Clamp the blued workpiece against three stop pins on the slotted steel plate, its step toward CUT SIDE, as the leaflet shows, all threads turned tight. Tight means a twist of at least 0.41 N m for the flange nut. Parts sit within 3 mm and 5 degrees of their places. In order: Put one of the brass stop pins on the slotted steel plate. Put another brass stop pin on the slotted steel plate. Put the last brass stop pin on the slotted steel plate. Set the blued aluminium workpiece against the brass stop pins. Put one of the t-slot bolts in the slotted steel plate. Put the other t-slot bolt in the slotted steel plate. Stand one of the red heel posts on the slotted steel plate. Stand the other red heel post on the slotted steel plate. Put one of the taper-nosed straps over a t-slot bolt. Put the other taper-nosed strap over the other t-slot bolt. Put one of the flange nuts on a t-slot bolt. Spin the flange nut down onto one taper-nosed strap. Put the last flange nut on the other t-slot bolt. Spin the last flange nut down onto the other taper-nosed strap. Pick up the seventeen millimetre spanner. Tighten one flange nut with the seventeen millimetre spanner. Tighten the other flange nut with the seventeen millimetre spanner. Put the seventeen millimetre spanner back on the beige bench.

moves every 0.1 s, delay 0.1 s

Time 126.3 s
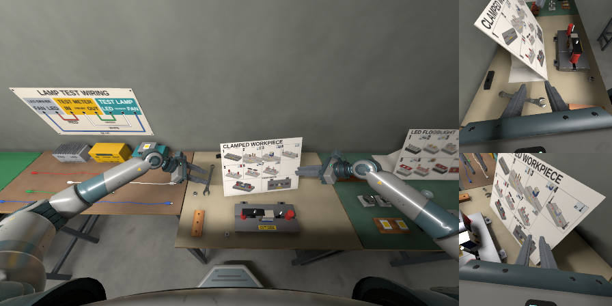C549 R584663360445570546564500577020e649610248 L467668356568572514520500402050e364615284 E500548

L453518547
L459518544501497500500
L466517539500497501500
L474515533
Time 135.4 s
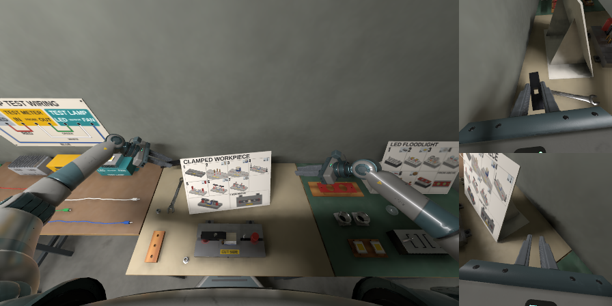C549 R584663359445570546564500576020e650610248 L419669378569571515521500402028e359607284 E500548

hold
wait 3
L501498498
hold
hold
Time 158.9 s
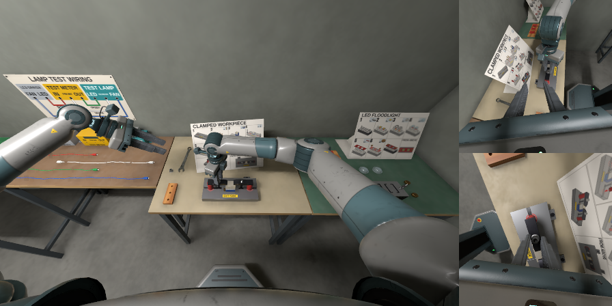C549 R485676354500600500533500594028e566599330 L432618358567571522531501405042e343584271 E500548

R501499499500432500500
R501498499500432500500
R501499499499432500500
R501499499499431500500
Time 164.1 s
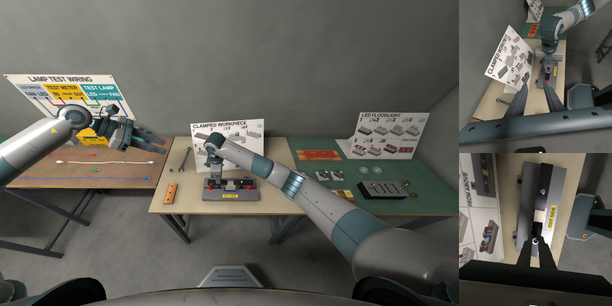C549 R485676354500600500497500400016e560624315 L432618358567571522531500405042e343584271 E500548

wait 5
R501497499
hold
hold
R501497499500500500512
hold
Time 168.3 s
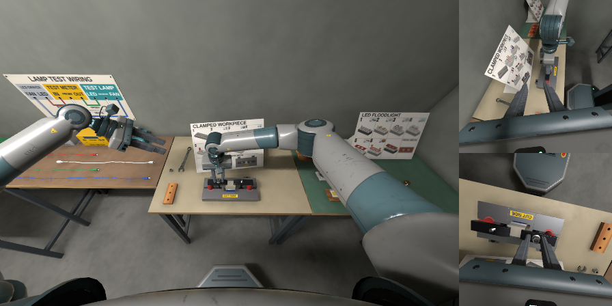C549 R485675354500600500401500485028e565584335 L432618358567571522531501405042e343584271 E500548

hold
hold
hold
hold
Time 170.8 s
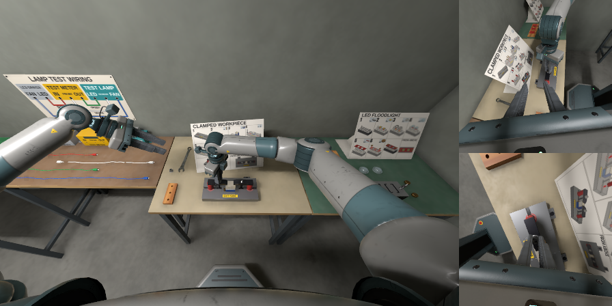C549 R485675354500600499555500584016e567600330 L432618358567571522531501405042e343584271 E500548

R502498500501569500500
R502498500501569500500
R502498499501569500500
R501498499501569499500e492523487
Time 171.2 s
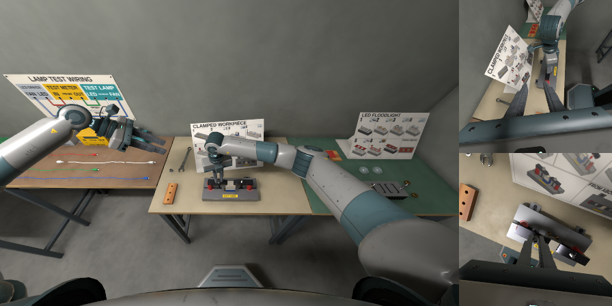C549 R485675354500600499598501521016e566606327 L432618358567571522531500405042e343584271 E500548

R501498499501569499500
R501498499501569499500
R501498499501569500500
R501498499501568500500
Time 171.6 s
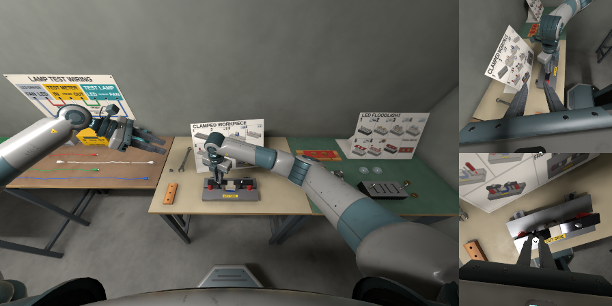C549 R485676354500600500584500446016e564614322 L432618358567571522531501405042e343584271 E500548

R501498499501568500500
R501498499500557500500
R501498499500537500500
hold
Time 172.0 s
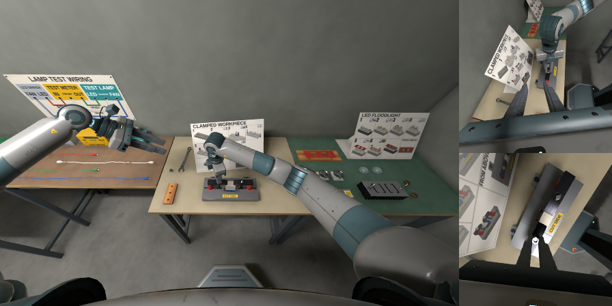C549 R485676354500600500524500403016e561621317 L432618358567571522531500405042e343584271 E500548

hold
hold
hold
R501498499501500500512
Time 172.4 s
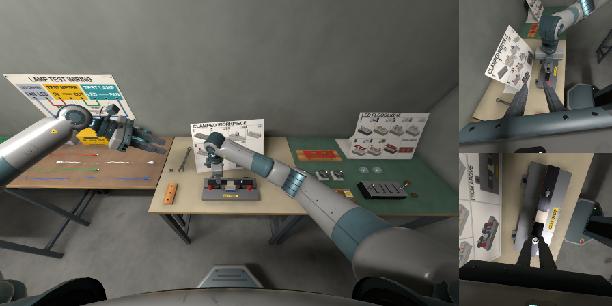C549 R485676354500600500509500400016e560622317 L432618358567571522531501405042e343585271 E500548

hold
hold
hold
R502500499500498500500
R502500499500492500500
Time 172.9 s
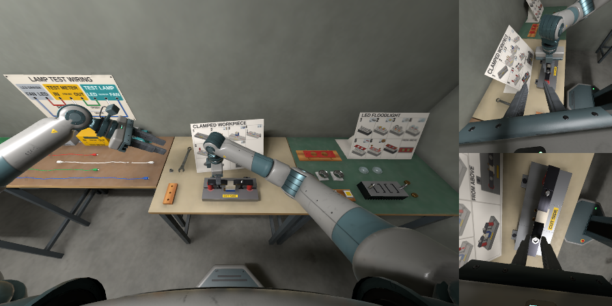C549 R485675354500600500509500400028e560622317 L432618358567571522531501405042e343585271 E500548

R502501499500482500500
R501500499500465500500
R501500498500449500500
R501499499499438500500
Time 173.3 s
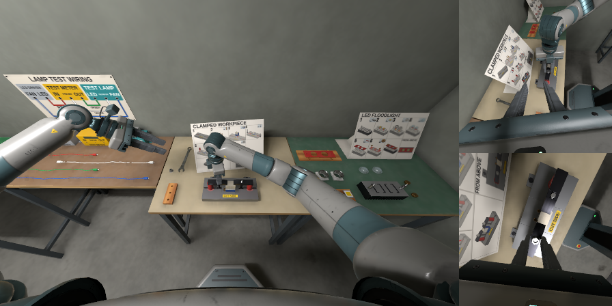C549 R485676354501600500526500404028e561621318 L432618358567571522531501405042e343585271 E500548

R501499499499434500500
R501499499499432500500
R501499499499432501500
R501498498499431501500
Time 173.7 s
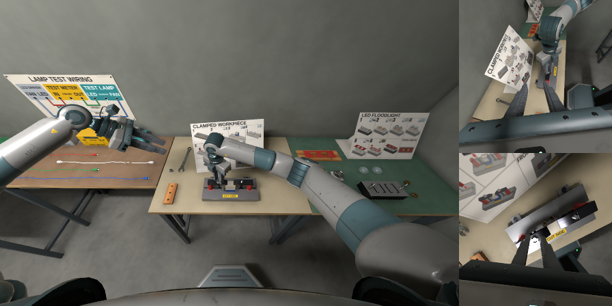C549 R485676354501600500584499445028e564613323 L432618358567571522531501405042e343585271 E500548

R501498499500431501500
R501498499500431500500
R502499499500432500500
R501499499499432500500
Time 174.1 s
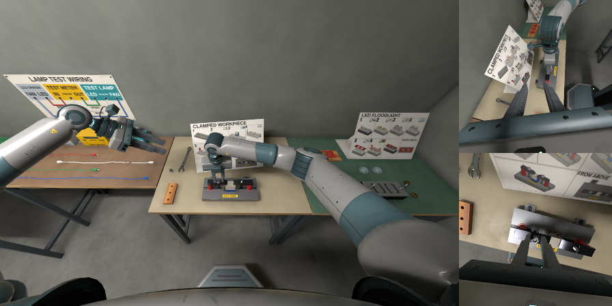C549 R485676354500600500598500521028e566606327 L432618358567571522531501405042e343585271 E500548

R501499499499432500500
R501499499500431500500
R501499499500431500500
R501498499500431500500
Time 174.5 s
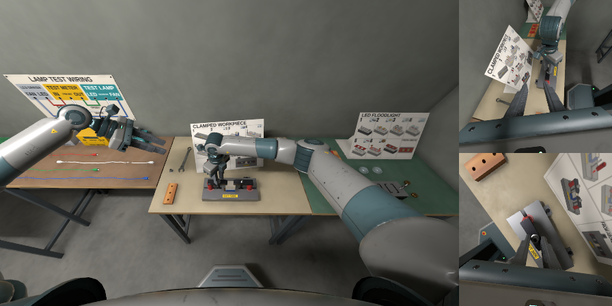C549 R485676354501600500555500583028e566599330 L432618358567571522531501405042e343585271 E500548

R501499498499431500500
R501498499499431500500
R501499499499431500500
R501498499500432500500
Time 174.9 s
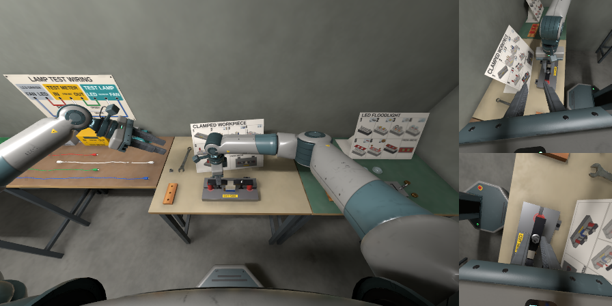C549 R485676354500600500480500598028e566593333 L432618358567571522531501405042e343585271 E500548

R502499499500432500500
R501499499500432500500
R501499499499431500500
R501499499500431500500
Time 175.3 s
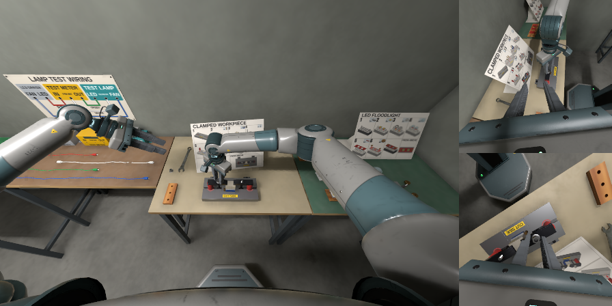C549 R485676354500600500417500556028e566588334 L432618358567571522531501405042e343585271 E500548

R501499499500431500500
R501499499500431500500
R501498499500435499500
R501499498500453499500
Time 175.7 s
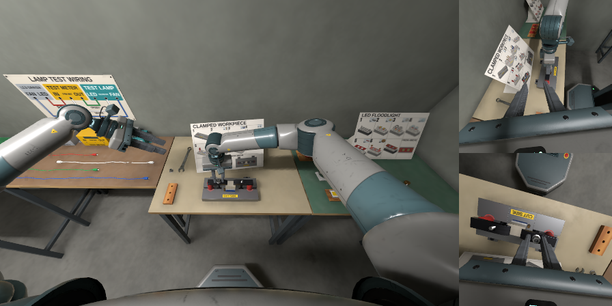C549 R485676354500600500402500480028e565584336 L432618358567571522531501405042e343585271 E500548

R501499499500474500500
hold
hold
hold
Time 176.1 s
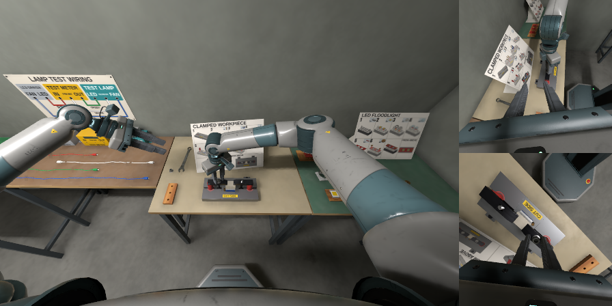C549 R485676354500600500418500443028e565582336 L432618358567571522531501405042e343584271 E500548

R501499499500500500472
hold
hold
hold
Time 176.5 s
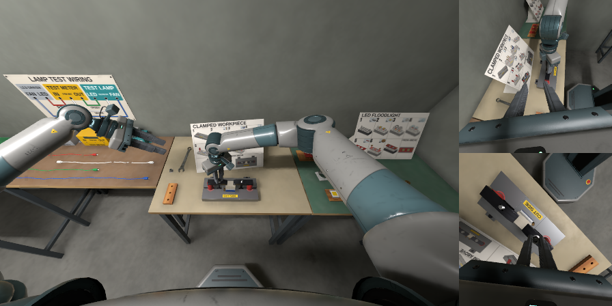C549 R485676354500600500418500442016e564582336 L432618358567571522531501405042e343584271 E500548

R501499498500504500500
R501499498500522500500
R501499498500544500500
R501499499500560500500e502515496
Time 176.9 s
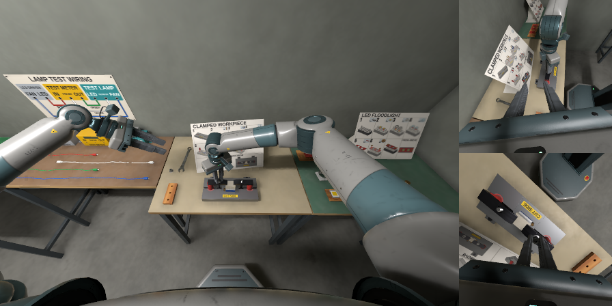C549 R485676354500600500412500453016e564582336 L432618358567571522531501405042e343584271 E500548

R501499499500567501500
R501499499500570501500
R501498499501570501500
R501498500501571500500
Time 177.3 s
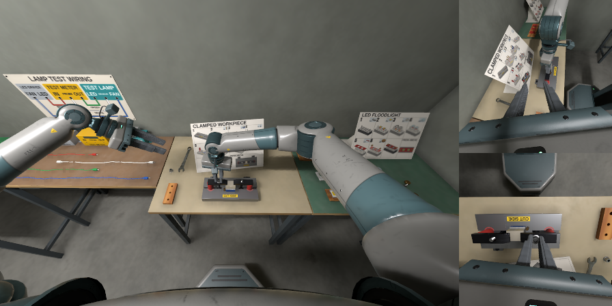C549 R485676354500600500403500526016e566586335 L432617358567571522531501405042e343584271 E500548

R501499500501570500500
R501499500501570500500
R502499499501570500500
R502499499501571500500
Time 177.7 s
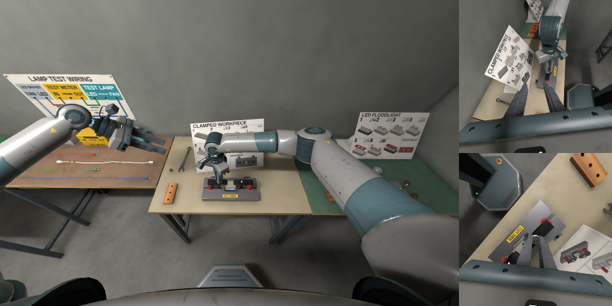C549 R485676354500600499451501587016e566591333 L432617358567571522531501405042e343584271 E500548

R502499499501571500500
R501499499501571500500
R501498499501570500500
R501498499501570500500
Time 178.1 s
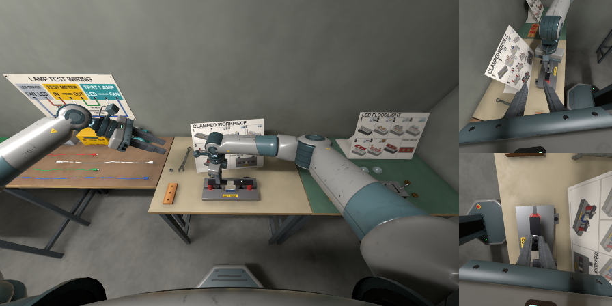C549 R485676354500600499529501596016e567596331 L432618358567571522531501405042e343584271 E500548

R501498500501570500500
R501498500501571500500
R501498500501571500500
R502498499501570499500
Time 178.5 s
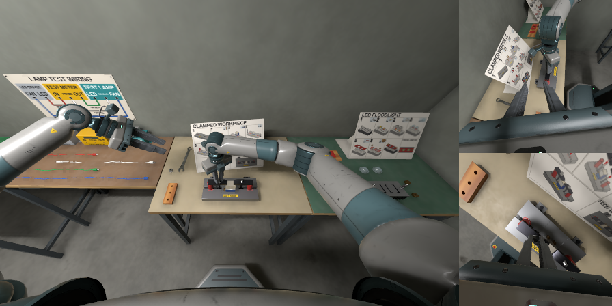C549 R485676354500600499589501545016e567602328 L432618358567571522531500405042e343584271 E500548

R502498499501570499500
R502498499501570499500e492523487
R502498499501571499500
R502498499501571499500
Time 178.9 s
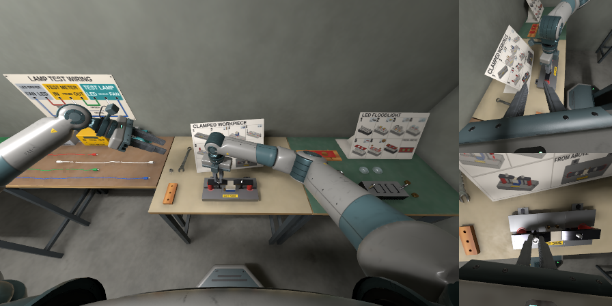C549 R485676354500600499595500468016e566609325 L432618358567571522531500405042e343584271 E500548

R501498499501570500500
R501498499501570500500
R501498499500566500500
R501498499500548500500
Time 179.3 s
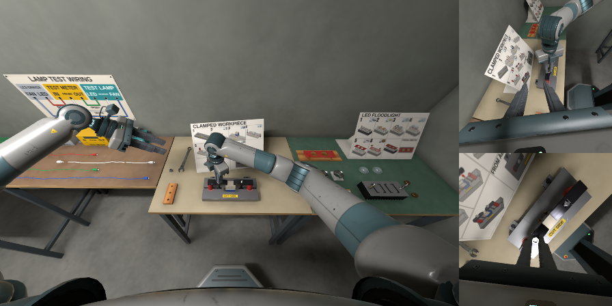C549 R485676354500600500543500410016e563618320 L432618358567571522531501405042e343584271 E500548

R501498499500527500500
hold
hold
hold
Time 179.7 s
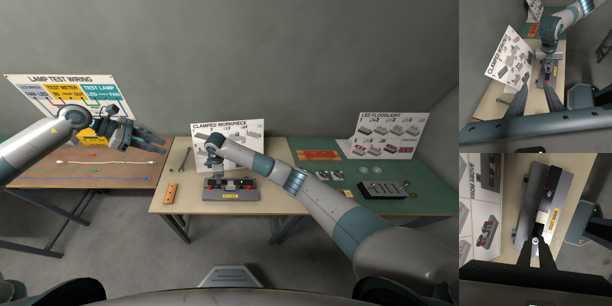C549 R485676354500600500511500401016e561622317 L432618358567571522531501405042e343584271 E500548

hold
R501498499501500500512
hold
hold
hold
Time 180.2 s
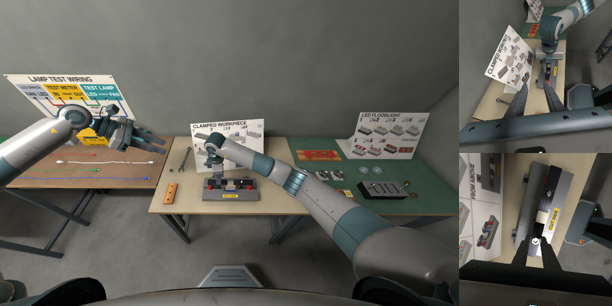C549 R485676354500600500511500401028e561622317 L432618358567571522531501405042e343585271 E500548

R501500498500496500500
R501501498500488500500
R501501498500474500500
R501500499500456500500
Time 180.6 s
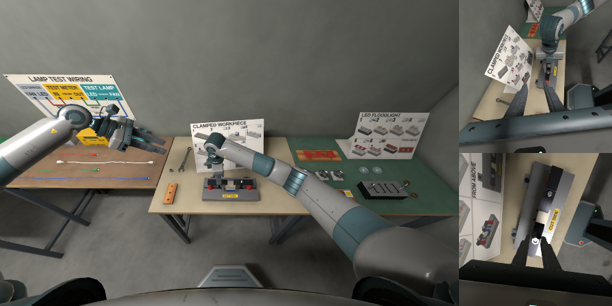C549 R485676354500600500515500401028e561621317 L432618358567571522531501405042e343585271 E500548

R501499500500443500500
R501499499500435500500
R502499499500433500500
R502499499499432500500
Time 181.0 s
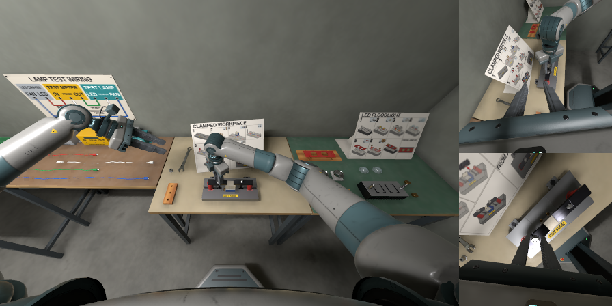C549 R485676354500600501566500425028e564616321 L432618358567571522531501405042e343585271 E500548

R501498499499431500500
R501498499499431500500
R501498499500431500500
R501499499500432500500
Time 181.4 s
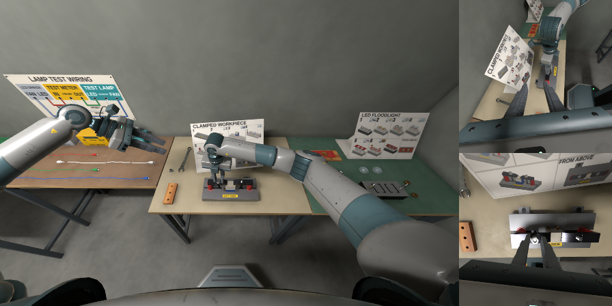C549 R485676354500600500600500493028e566608326 L432618358567571522531501405042e343584271 E500548

R501499499500432500500
R501499499499432500500
R501499499499431500500
R501498499499431500500
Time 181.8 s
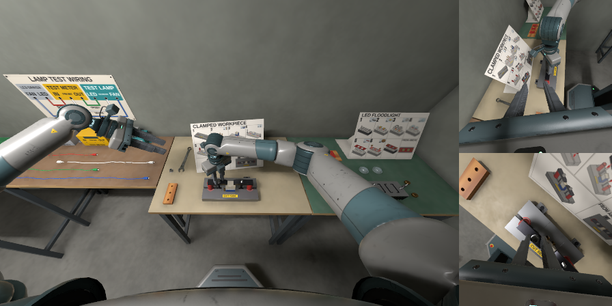C549 R485676354501600501576499565028e566601329 L432618358567571522531501405042e343584271 E500548

R501498499500431500500
R501499499499431500500
R502499499500431500500
R501499499499432500500
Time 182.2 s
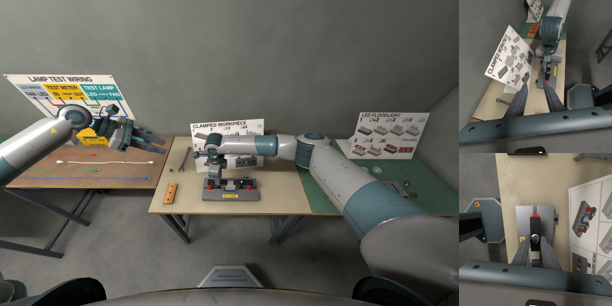C549 R485676354501600501507499600028e566595332 L432618358567571522531501405042e343584271 E500548

R501498499500432500500
R501499499499432500500
R501499499499431500500
R501499498499431500500
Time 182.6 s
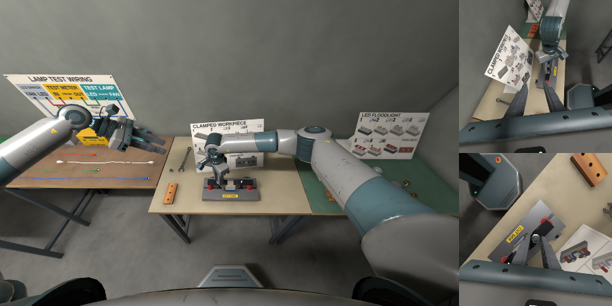C549 R485676354500600501435500576028e566590334 L432618358567571522531501405042e343584271 E500548

R501499499500431500500
R501498499500431500500
R501499499500431500500
R501498499500431500500
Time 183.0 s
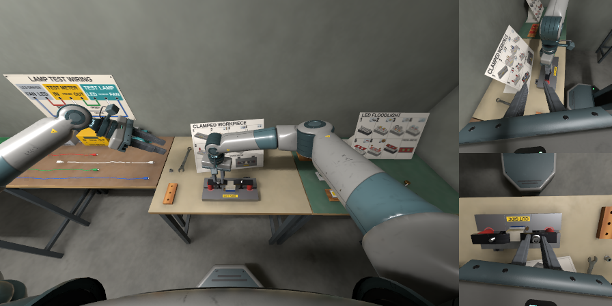C549 R485676354500600500400500507028e565585335 L432618358567571522531501405042e343584271 E500548

R501499498500443500500
R501499499500464500500
hold
R501499499
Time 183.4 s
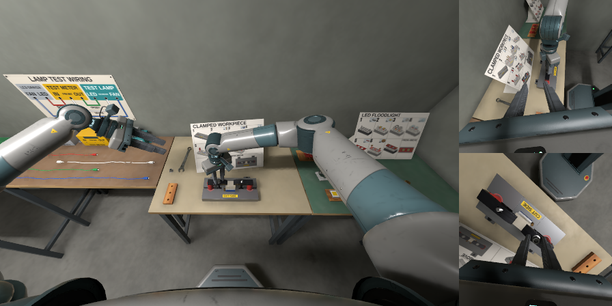C549 R485676354500600500417500444028e565582336 L432618358567571522531501405042e343584271 E500548

hold
hold
R501499499500500500472
hold
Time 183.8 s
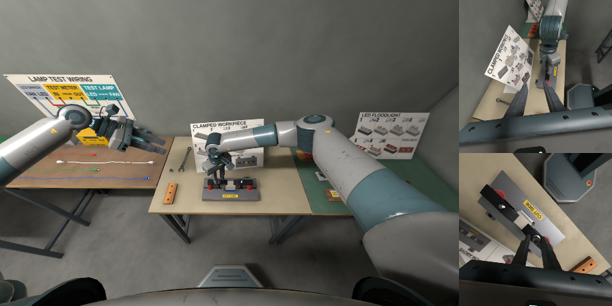C549 R485676354500600500420500441028e564581336 L432618358567571522531501405042e343584271 E500548

hold
hold
R501499499500512500500
R501499499500533500500
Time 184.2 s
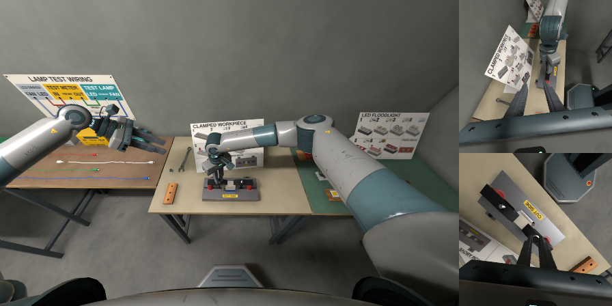C549 R485676354500600500419500441016e564581336 L432618358567571522531501405042e343584271 E500548

R501499499500553500500
R501499499501565500500
R501499499501569500500
R501499499501570501500
